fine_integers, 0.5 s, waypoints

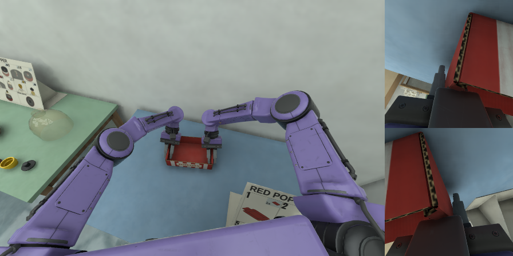R 411 -151 32, -63 4 -78, -25 -96 15, 19. L 472 65 31, -57 26 -78, -25 -96 -14, 18. Base. Head -8 52. Camera 117 -10 687, 61 -9 -79, -14 -99 0
41128,-15054,3204,28758,-4384,-10276,1855,47154,6530,3074,-27681,2838,9206,1784,0,0,0,-1401,9080

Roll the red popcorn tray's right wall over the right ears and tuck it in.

40982,-15169,2168,28507,-4698,-10999,3320,46730,6758,2128,-27285,2876,9750,3283,-1,0,-4,-1382,9066
